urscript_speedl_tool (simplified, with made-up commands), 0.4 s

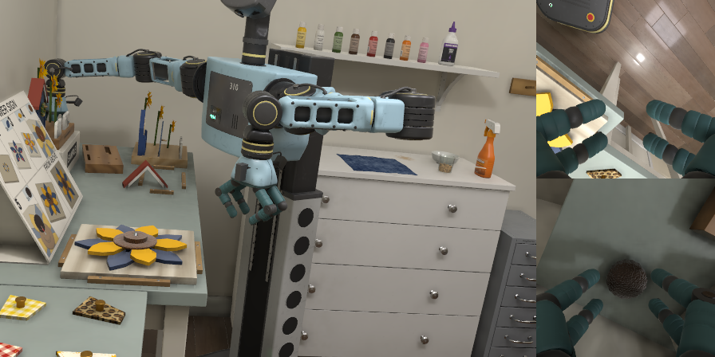R -663 461 1958, 0 100 0, 68 0 -73, 52, tips 19 -34 131, 19 34 131, -19 34 131, -19 -34 131. L 8 383 1087, 0 100 0, 78 0 -63, 34, tips 18 25 109, 19 -25 110, -19 -25 110, -19 25 109. Base. Camera 1355, 3 26 97, 99 -12 0

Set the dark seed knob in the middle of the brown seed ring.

right: speedl(in_tool([-0.002, 0.001, 0.014, -0.01, 0.01, 0.00]), a=5)
right: rq_move(136)
right: set_thumb([0.000, 0.000, 0.000])
right: set_index([0.000, 0.000, 0.000])
right: set_middle([0.000, 0.000, 0.000])
right: set_ring([0.000, 0.000, 0.000])
left: speedl(in_tool([0.000, 0.000, 0.000, 0.00, 0.00, 0.00]), a=5)
left: rq_move(178)
left: set_thumb([0.000, 0.000, 0.000])
left: set_index([0.000, 0.000, 0.000])
left: set_middle([0.000, 0.000, 0.000])
left: set_ring([0.000, 0.000, 0.000])
set_base([0.000, 0.000, 0.000])
